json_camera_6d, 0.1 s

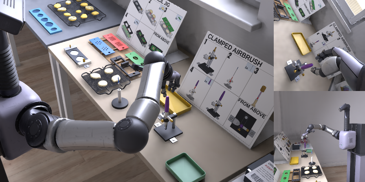R 111 2 1265, 1 79 61, 64 -47 60, 26, tips 12 20 104, 20 58 105, 5 59 105, -8 34 55. Base. Camera 972, -1 -80 -61
{"arm": {"position": [0.111, 0.002, 1.265], "rotation": [-0.765, -0.384, 0.517, 0.644, -0.470, 0.604], "gripper": 0.026, "thumb": [0.012, 0.020, 0.104], "index": [0.020, 0.058, 0.105], "middle": [0.005, 0.059, 0.105], "ring": [-0.008, 0.034, 0.055]}, "base": [0.000, 0.000, 0.000]}

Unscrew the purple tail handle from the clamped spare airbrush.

{"arm": {"position": [0.110, 0.004, 1.266], "rotation": [-0.628, -0.467, 0.622, 0.778, -0.387, 0.495], "gripper": 0.018, "thumb": [0.013, 0.027, 0.103], "index": [0.019, 0.055, 0.105], "middle": [0.005, 0.056, 0.105], "ring": [-0.008, 0.034, 0.054]}, "base": [0.000, 0.000, 0.000]}
